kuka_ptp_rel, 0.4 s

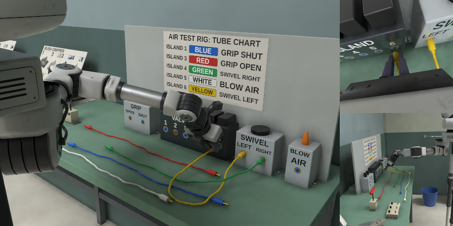R joints -55 96 100 114 126 64 -74, 831 6 58, 63 5 -78, 7 -100 -1, 14. Torso joints 606. Base. Camera 16 -583 521, 68 66 -33, 69 -72 -1

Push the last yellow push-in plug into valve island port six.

PTP_REL {A1 0.87, A2 -0.20, A3 -0.06, A4 -1.97, A5 -0.51, A6 -0.50, A7 1.10}
GRIP(0.0)
